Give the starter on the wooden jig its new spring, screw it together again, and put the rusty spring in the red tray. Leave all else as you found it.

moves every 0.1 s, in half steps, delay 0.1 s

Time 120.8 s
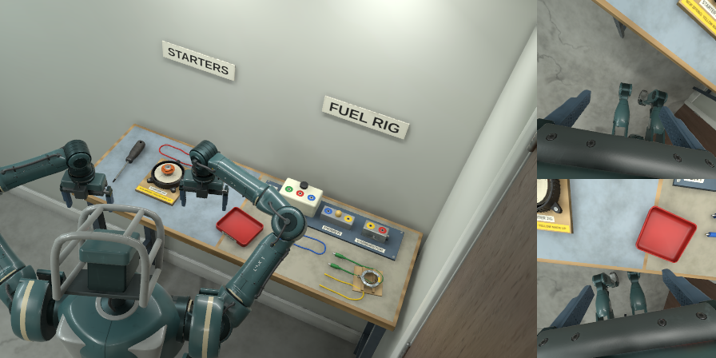C548 R479813501500600500600500493110e537771455 L396815496499600500600501493110e332772460

hold
R500496500 L500496500
R500486500e500486500 L500486500e500486500
R500472500e500470500 L500472500e500470500
R500458500e500458500 L500458500e500458500
R500448500e498454499 L500448500e501454498
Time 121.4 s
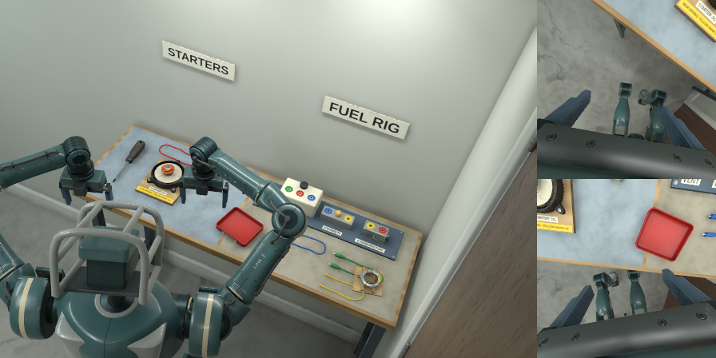C548 R479808501500600500600500493110e537766455 L396809496499600500600501493110e332766459

R500448500e498454499 L500448500e503454499
R500456500e500458500 L500456500e500458500
R500456500e500458500 L500456500e500458500
R500460500e500458500 L500460500e500458500
R500460500e500458500 L500460500e500458500
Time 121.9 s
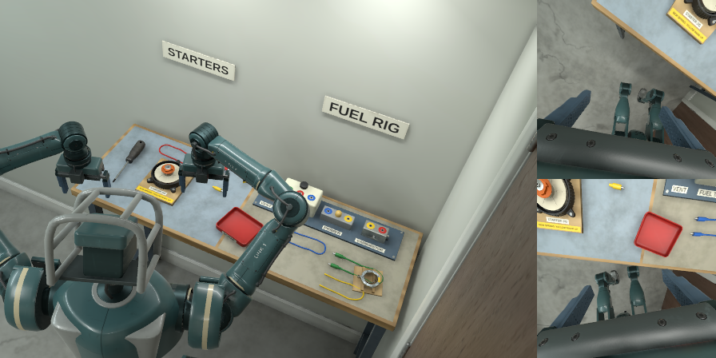C548 R479795501500600500600500493110e537754455 L396797496499600500600501493110e332755459

R500458500e500458500 L500458500e500458500
R500458500e500458500 L500458500e500458500
R500460500e500460500 L500460500e500460500
R500460500e500460500 L500462500e500460500
R500460500e500460500 L500460500e500460500
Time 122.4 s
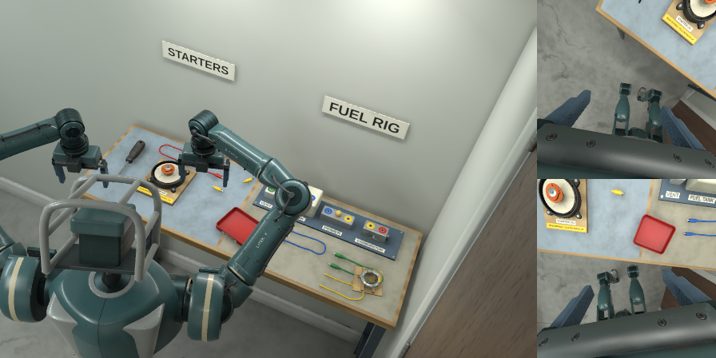C548 R479784501500600500600500493110e537743455 L396786496499600500600501493110e332744459

R500466500e502462501 L500466500e499462502
R500480500e503470502 L500478500e496470502
hold
hold
R500500500 L500500500
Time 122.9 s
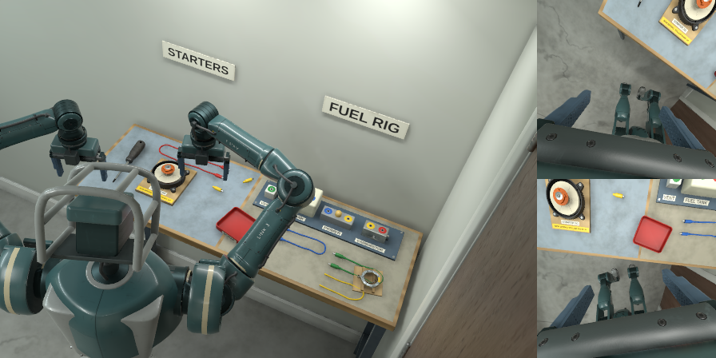C548 R479780501500600500600500493110e537737456 L396781496499600500600501493110e331738460

hold
hold
B501501500
B504504499
B510510498
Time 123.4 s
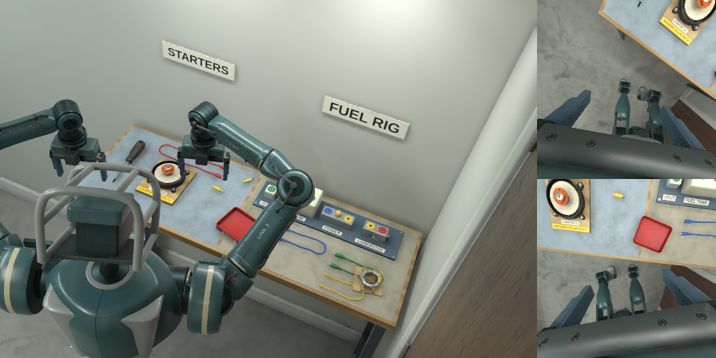C548 R479780501500600500600500493110e537737456 L396781496499600500600501493110e331738460

B517516496
B523522495
B528526494
B532530493
B536533492
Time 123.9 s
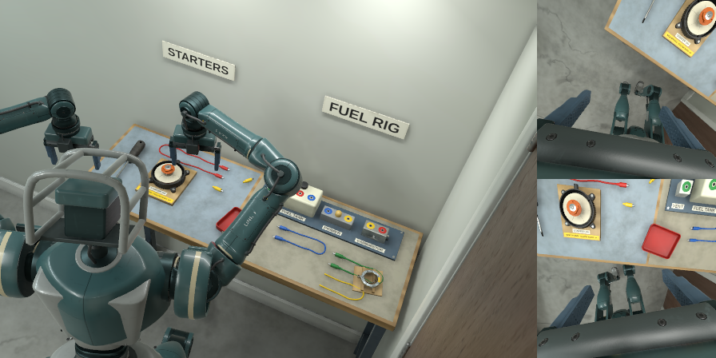C548 R470780513500600500600500491110e527737467 L387781510499600500600501491110e322738475

B538535491
B540536491
B540537491
B539536491
B537535491
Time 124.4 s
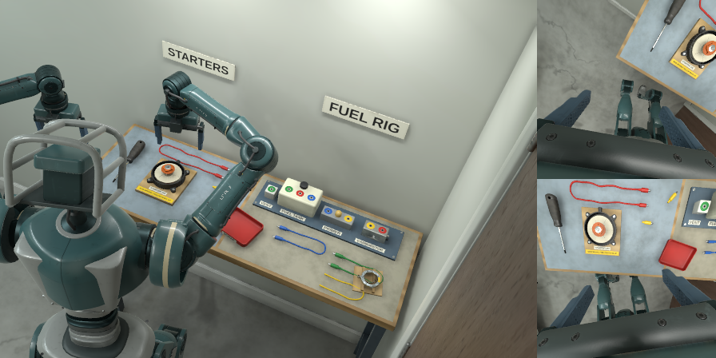C548 R456780534500600500599500488110e512737486 L374781534499600500599501488110e307738501

B534532492
B530529493
B526524494
B521519496
B515514497
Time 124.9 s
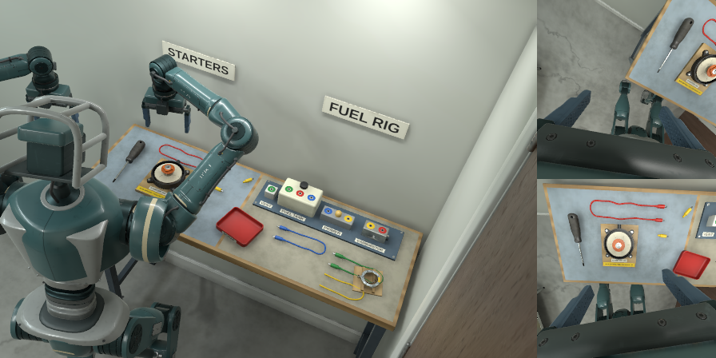C548 R447780550500600500599500486110e501737501 L364781552499600500599501485110e296738520

B508508498
hold
hold
hold
hold
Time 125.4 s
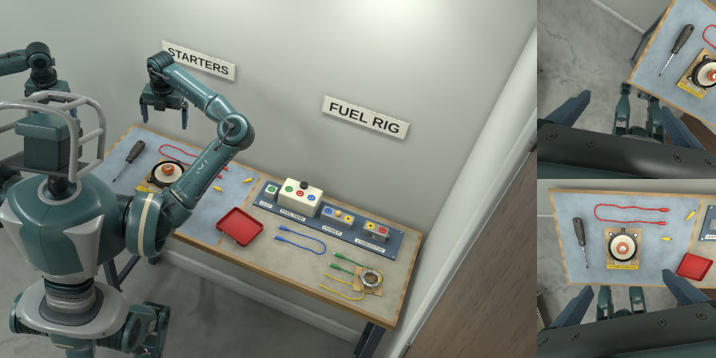C548 R446780552500600500599500485110e500737502 L363781554499600500599501485110e295738523

hold
hold
hold
R492512509500502500460 L501496506499510497460
R480526520500502500460 L502492511499522494460
R460548538500504500460 L503490517499542490460
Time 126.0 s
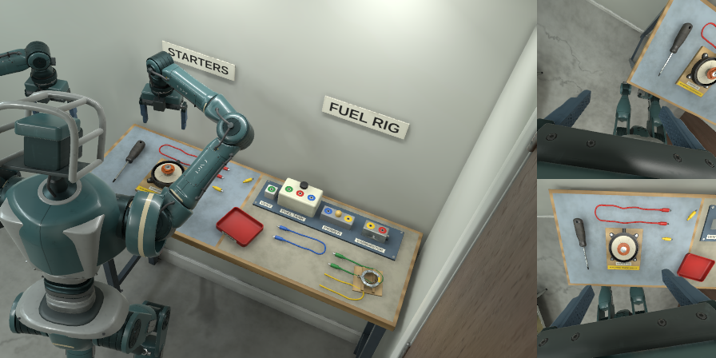C548 R444782554500600500599500484100e498738504 L363780555501600500598499478102e295739524

R443564553500508500460 L505490518501560484460
R432574566500510500460 L506490516506584477462e482528505
R429574568500510500468 L506488516510600473500e479532503
R427578569502510501500 L507486514517610471500e478538504
R429580568502510501500 L507488514521610468500e481540507
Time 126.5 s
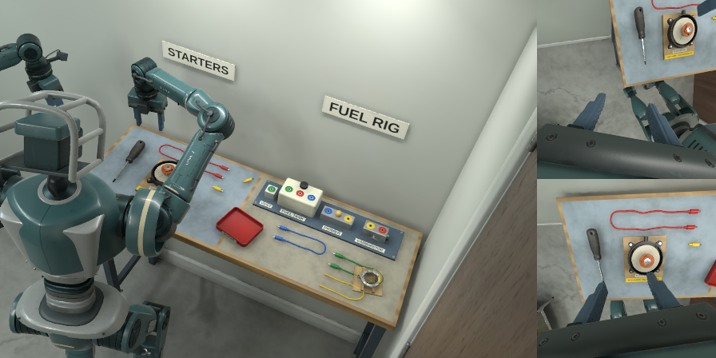C548 R429798568500600499597499477059e486743517 L364778559518598498562487423061e292744525

R431584567502508501500 L509488516528612468500e482538505
R435588562502508501500 L509486516534612467500
R448594549503506499500 L509486516541610467500
R465594534503504499500 L509486516545606465500
R482574519 L507484514550602464500e486534500
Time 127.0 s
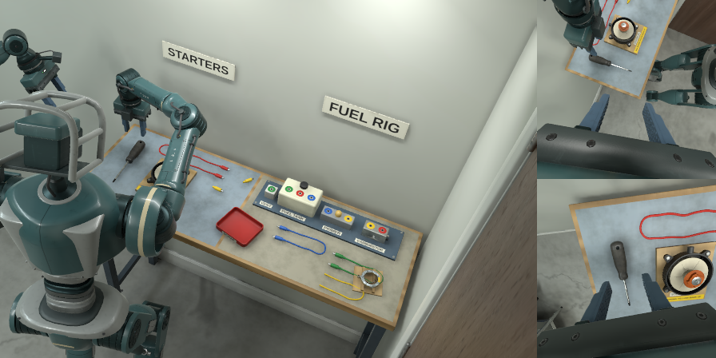C548 R413821584500600500596500471050e466756530 L367774563542590494467509406055e287755527

R494548508 L507484514555600464500e487532498
R499522502 L507484514560594463500e490532501
L507486514562588464500e492534502
L506486516556572470500
L504486515547556476500
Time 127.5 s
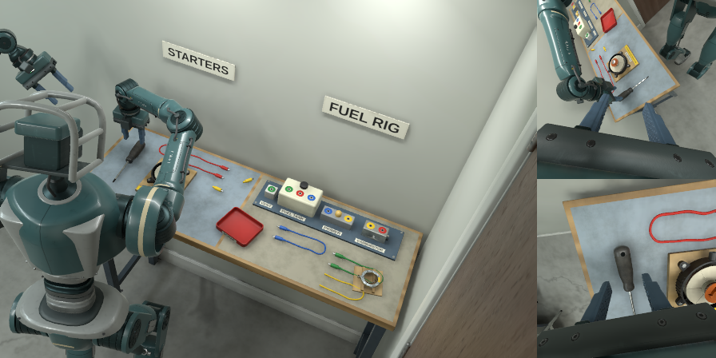C548 R411830586500600500595500470050e463763532 L368770567565575490424563484055e284765528

L504486515534540482500
L503488514522524488500
L502494508511510495500
hold
hold
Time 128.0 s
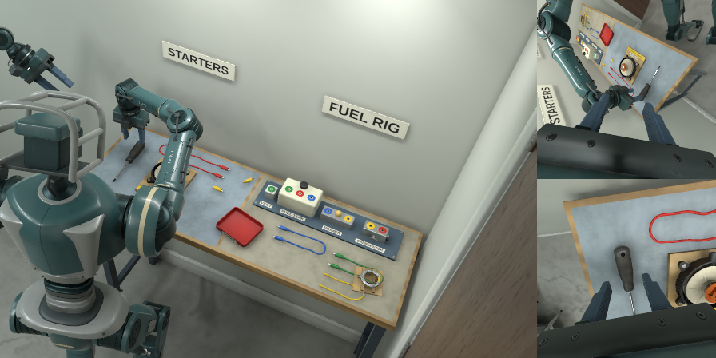C548 R412830586500600500595500470050e463763532 L369768570570571490430571511055e285768529

R500510500500502500500
R501524503498504499500
R499542504498506499500e491518503
R498556506e487524506
R498564503500502500500
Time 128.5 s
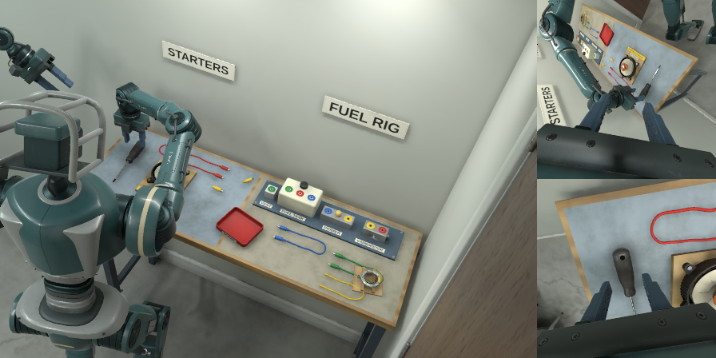C548 R411838586500600500594500467050e461766533 L369768570570571490430571510055e285768529

R500560500
R500544500
R500528500
R500514500
hold
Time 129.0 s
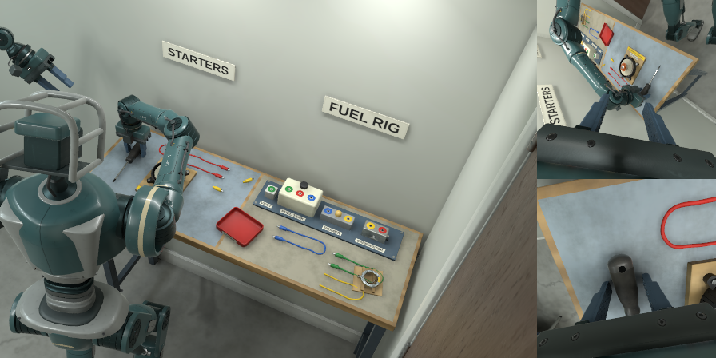C548 R411848587500600500594500467050e460772534 L369768570570571490430571510055e285768529

hold
R500500500500500500460
R500500500500500500460
R500500500500500500460
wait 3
R500500500500500500460
R500500500500500500465
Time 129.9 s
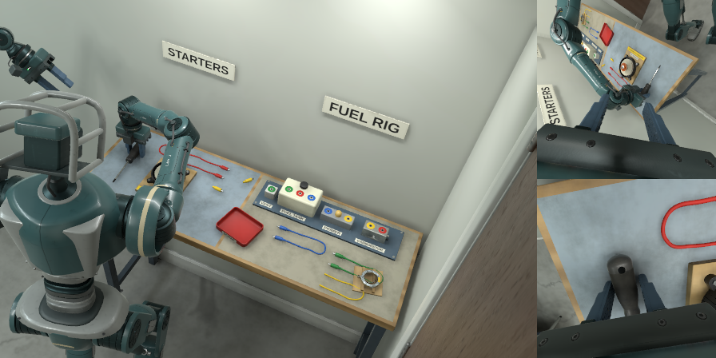C548 R411848587500600500594500467034e460772534 L369768570570571490430571510055e285768529

hold
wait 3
R500488500
R500474500
R500458500
R500452500499502502500
